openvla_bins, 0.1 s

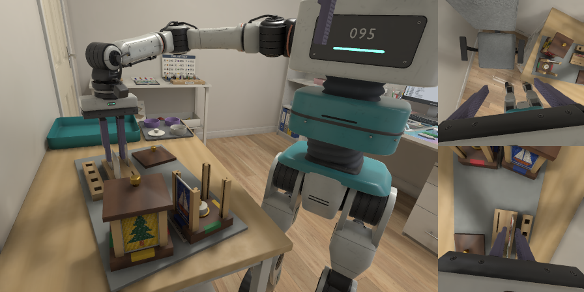R -289 25 673, -7 91 41, -83 17 -54, 24. L 187 -121 269, -7 91 40, -82 -28 50, 128. Base. Camera 428, 7 -91 -40

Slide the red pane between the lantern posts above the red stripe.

128 133 130 128 128 128 48 128 128 128 128 128 128 255 128 128 128
